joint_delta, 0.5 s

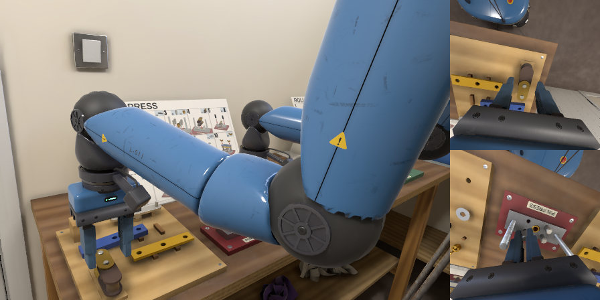R joints -26 13 80 0 -93 -4, 474 -20 859, 0 0 -100, -50 86 0, 11. L joints 17 2 99 0 -101 -17, 435 327 886, 0 0 -100, 0 100 0, 45. Torso joints 782. Base. Camera 2 450 1204, 74 -60 -30, -61 -79 7

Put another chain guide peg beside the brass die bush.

R500502471500526500489 B500500500
